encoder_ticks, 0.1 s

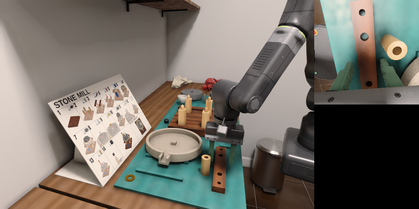R joints -55 37 106 0 36 -50, 341 285 856, 0 0 -100, 97 26 0, 50. Torso joints 446. Camera 206 862 1258, 52 -78 -35, -84 -55 -2
1426,2471,3258,2048,2461,1478,50,446

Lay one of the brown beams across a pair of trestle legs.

1427,2475,3258,2048,2458,1478,50,446
